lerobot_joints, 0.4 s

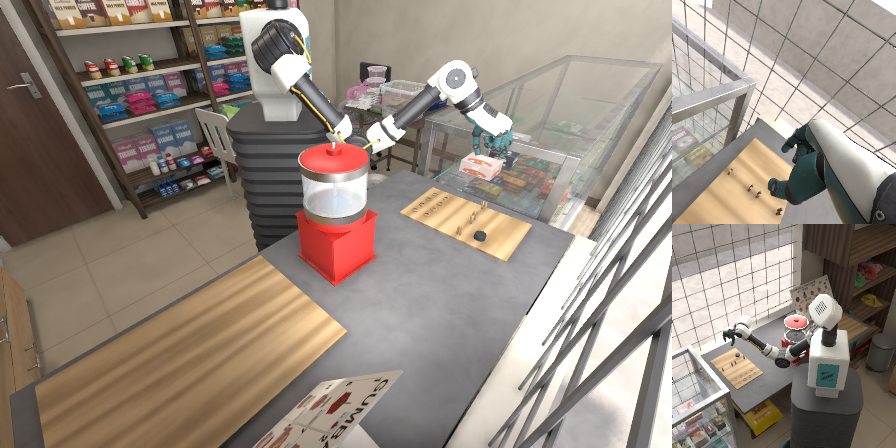R joints 35 6 99 -8 -93 29, 582 -297 229, 16 9 -98, 86 -51 9, 27, tips 15 18 125, 15 76 126, 6 44 74, -10 40 66, -21 39 59. Torso joints 432. Base. Camera 211 -1079 584, -5 79 -61, 100 4 -3
{"j1.pos": 35.0, "j2.pos": 5.6, "j3.pos": 99.0, "j4.pos": -8.0, "j5.pos": -92.8, "j6.pos": 28.6, "grip.pos": 28, "thumb_x.pos": 15.2, "thumb_y.pos": 17.7, "thumb_z.pos": 124.6, "index_x.pos": 15.1, "index_y.pos": 76.1, "index_z.pos": 126.0, "middle_x.pos": 6.3, "middle_y.pos": 43.7, "middle_z.pos": 74.2, "ring_x.pos": -9.8, "ring_y.pos": 40.0, "ring_z.pos": 66.2, "little_x.pos": -21.4, "little_y.pos": 39.3, "little_z.pos": 59.2, "t1.pos": 431.8, "forward.pos": 0.0, "left.pos": 0.0, "turn_left.pos": 0.0}

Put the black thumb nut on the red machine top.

{"j1.pos": 29.6, "j2.pos": 12.3, "j3.pos": 89.7, "j4.pos": -4.2, "j5.pos": -83.0, "j6.pos": 28.6, "grip.pos": 29, "thumb_x.pos": 15.3, "thumb_y.pos": 17.6, "thumb_z.pos": 124.6, "index_x.pos": 15.1, "index_y.pos": 76.5, "index_z.pos": 126.0, "middle_x.pos": 6.3, "middle_y.pos": 43.8, "middle_z.pos": 74.3, "ring_x.pos": -9.8, "ring_y.pos": 40.0, "ring_z.pos": 65.7, "little_x.pos": -20.8, "little_y.pos": 38.5, "little_z.pos": 58.5, "t1.pos": 431.8, "forward.pos": 0.0, "left.pos": 0.0, "turn_left.pos": 0.0}
